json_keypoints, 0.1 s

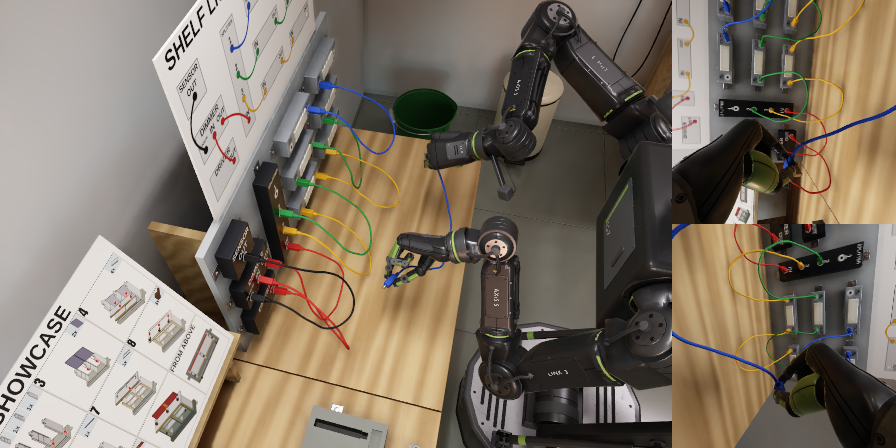R 456 -180 172, 28 -59 -76, 91 42 0, 1, tips 15 37 124, 16 59 126, 7 46 62, -10 43 55, -22 42 51. L 485 130 153, 46 55 -70, -85 50 -16, 1, tips 16 -35 124, 16 -57 125, 7 -45 63, -10 -43 56, -22 -42 51. Base. Camera 399 674 1066, 20 -56 -80, -96 -28 -5
{"right": {"points": [422.5, -109.6, 263.3, 446.3, -184.8, 172.3, 464.9, -176.2, 172.4], "thumb": [15.1, 36.9, 123.9], "index": [16.3, 59.3, 125.6], "middle": [6.6, 45.5, 62.1], "ring": [-10.1, 43.5, 55.4], "little": [-21.9, 41.8, 50.5]}, "left": {"points": [430.4, 64.7, 236.9, 476.2, 135.5, 151.0, 493.8, 125.1, 154.2], "thumb": [16.0, -35.3, 123.7], "index": [15.8, -57.2, 125.3], "middle": [6.6, -44.8, 62.9], "ring": [-9.9, -43.2, 55.8], "little": [-21.7, -41.5, 51.2]}, "base": [0.0, 0.0, 0.000]}

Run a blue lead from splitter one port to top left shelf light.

{"right": {"points": [413.1, -87.3, 297.8, 447.9, -154.7, 204.2, 464.8, -143.6, 204.7], "thumb": [16.9, 50.1, 119.4], "index": [18.6, 43.4, 119.6], "middle": [6.6, 45.5, 62.0], "ring": [-10.2, 43.2, 55.3], "little": [-21.4, 41.5, 50.8]}, "left": {"points": [429.7, 64.2, 263.4, 486.9, 125.9, 177.2, 502.5, 113.2, 180.9], "thumb": [19.5, -57.7, 114.7], "index": [20.1, -34.7, 115.4], "middle": [6.5, -44.6, 63.0], "ring": [-10.0, -42.6, 55.9], "little": [-21.2, -41.1, 51.6]}, "base": [-0.1, 0.0, 0.000]}
